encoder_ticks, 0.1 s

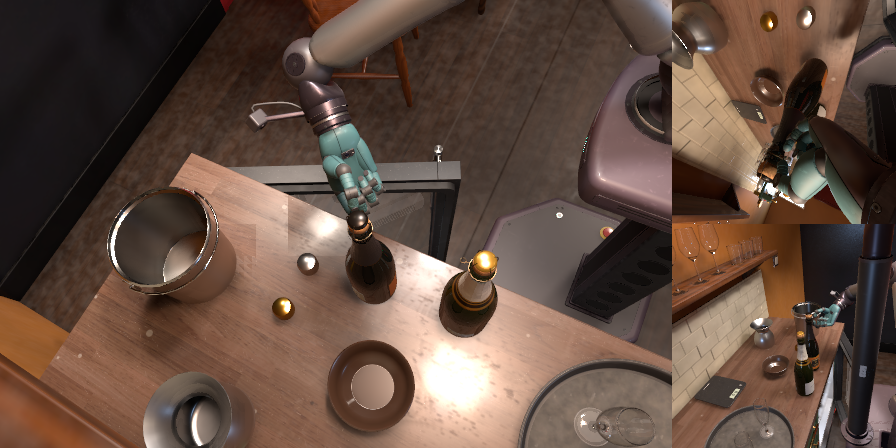R joints -15 49 18 72 44 88 59, 413 409 1202, -74 65 17, -13 11 -99, 6, tips 17 32 107, 18 62 108, 6 43 74, -10 40 66, -22 39 60. Torso joints 806. Camera 228 628 1855, 29 -27 -92, -88 -46 -14
1873,2611,2257,2862,2552,3044,2714,6,17,32,107,18,62,108,6,43,74,-10,40,66,-22,39,60,806

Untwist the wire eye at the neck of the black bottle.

1872,2612,2257,2861,2552,3045,2715,6,17,32,107,18,62,108,6,43,75,-10,40,66,-21,39,60,806
